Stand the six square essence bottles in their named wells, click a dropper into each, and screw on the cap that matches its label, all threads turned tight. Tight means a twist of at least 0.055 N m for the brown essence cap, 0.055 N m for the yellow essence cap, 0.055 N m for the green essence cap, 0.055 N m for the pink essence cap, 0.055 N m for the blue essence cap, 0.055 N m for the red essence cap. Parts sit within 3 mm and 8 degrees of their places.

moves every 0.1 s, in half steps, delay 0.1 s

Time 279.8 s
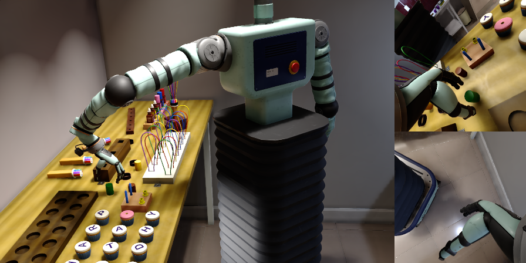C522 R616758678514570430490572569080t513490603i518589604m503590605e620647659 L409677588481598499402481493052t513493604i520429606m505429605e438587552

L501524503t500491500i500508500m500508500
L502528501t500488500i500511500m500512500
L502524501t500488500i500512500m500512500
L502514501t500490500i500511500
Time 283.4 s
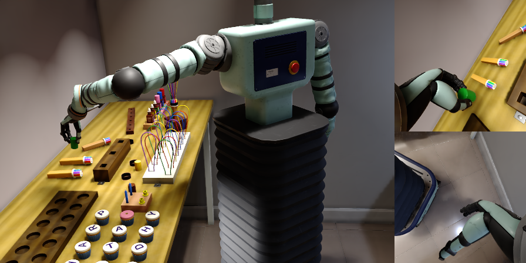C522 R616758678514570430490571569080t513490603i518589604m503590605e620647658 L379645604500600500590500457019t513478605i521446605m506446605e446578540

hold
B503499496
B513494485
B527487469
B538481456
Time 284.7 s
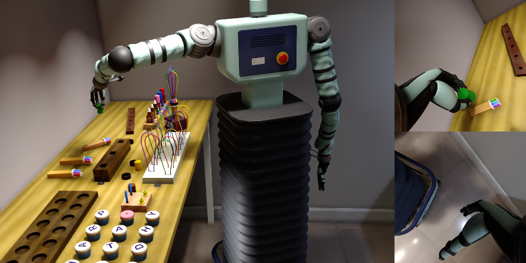C522 R631759698492570429511572569080t513490603i518589604m503590605e629647677 L383644698500600499574500432019t513478605i521446605m506446605e428578616

B524497476
B538494462
L500502529 B548492451
B554491446
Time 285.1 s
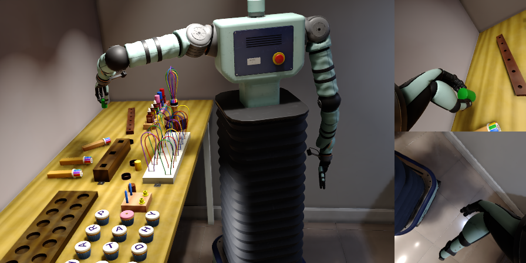C522 R633758704485570430519571568080t513490603i518589604m503590605e628647686 L385645729500600501566500425019t513478605i521446605m506446605e422578647

B555491445
B549492450
B539493460
B526495473
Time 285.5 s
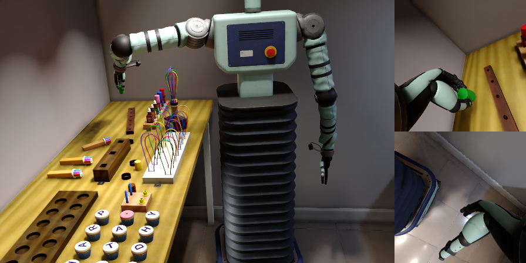C522 R637758714475569432528572564080t513490603i518589604m503590605e629647693 L396645775500600499555499416019t513478605i521446605m506446605e420578680

B511498488
hold
hold
hold
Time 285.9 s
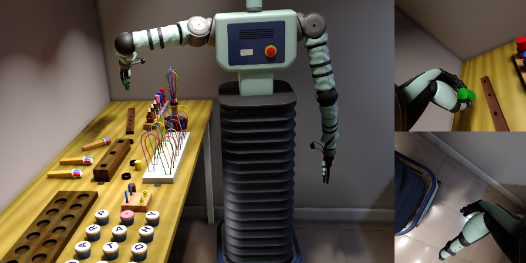C522 R638758714473570434530571563080t513490603i518589604m503590605e630647696 L399644782500600500552500415019t513478605i521446605m506447605e420578693

hold
hold
hold
hold
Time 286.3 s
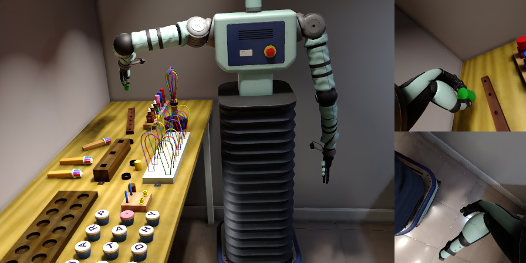C522 R638758715473570434530572563080t513490603i518589604m503590605e630647696 L399645783500600500552500415019t513478605i521446605m506447605e420578693

hold
hold
L513496499497498498500
L527498499493498496500t502491498
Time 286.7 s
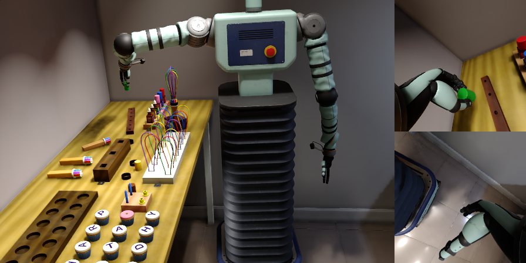C522 R638758715473570434530571563080t513490603i518589604m503590605e630647696 L399645783501600500552499415019t513478605i521446605m506447605e420578693

L545498496492496497500
L559498494493494496500
L572500492493494496500t502490498
L580504491492496494500t501488497i498507499
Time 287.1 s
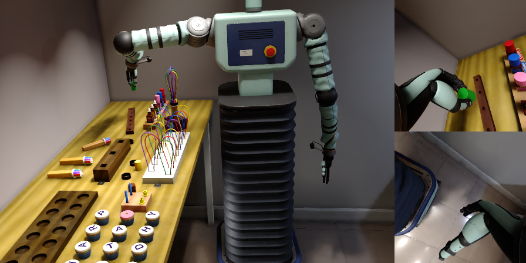C522 R638758715473570434530572563080t513490603i518589604m503590605e630647696 L412645781504600494556493417019t514478605i521446605m506447605e420576694

L583510490492496494500t501487496i498508498m499505498
L582518492492494494500t501487496
L569532493493494493500t501488497
L551540495493496493500t501489497
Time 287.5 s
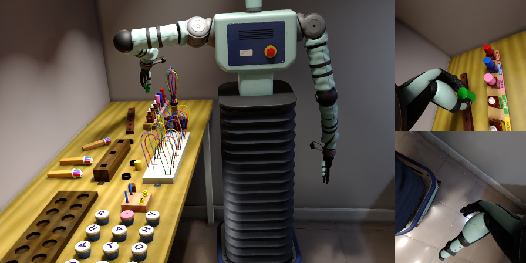C522 R638758715473570434530572563080t513490603i518589604m503590605e630647696 L428649779507599489558487420019t514477604i520445606m505447605e419576697

L530536498494496494500
L513528499493498496500
L504514501
L503502499498500499500
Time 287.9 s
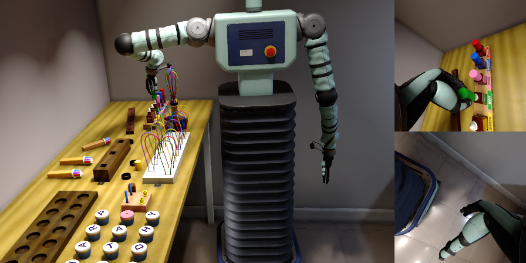C522 R638758715473570434530572563080t513490603i518589604m503590605e630647696 L433657779511598484559481422019t514477604i520445606m505447605e419580702

hold
Lt500488497
L502498501t500487497
L502506501503500502500
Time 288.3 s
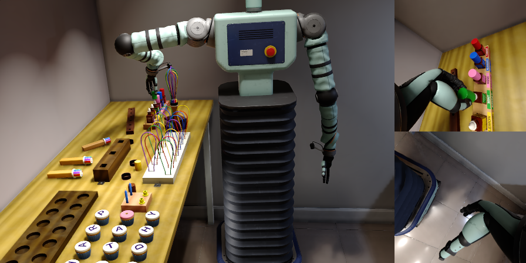C522 R638758715473570434530572563080t513490603i518589604m503590605e630647696 L433657778512598484560480422019t514477604i520445606m505447605e419580702

L500514500508500503500
L501520498t501489497i499507498m500504499
L503522499502500501500t501491498i499506498m500503499
L502518501
